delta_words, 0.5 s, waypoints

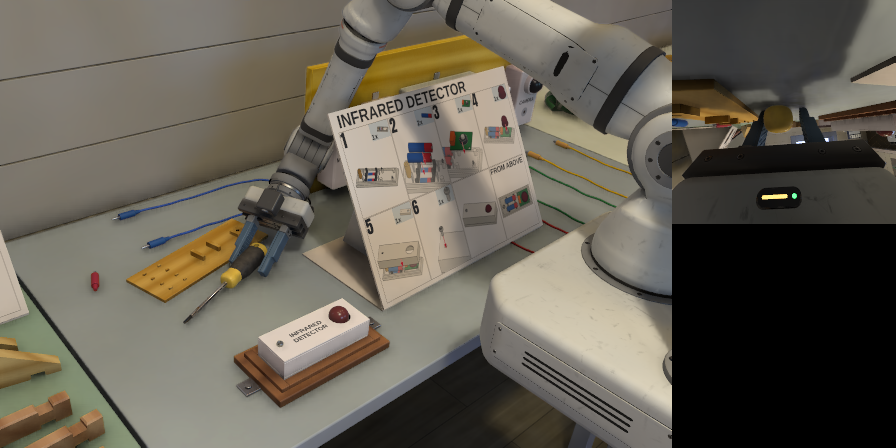R -96 615 897, -36 57 -74, 89 -1 -45, 43. Base. Camera 631, 3 51 86, 100 -6 0

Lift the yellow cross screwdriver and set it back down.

R right 0 tipaway 1 open 3
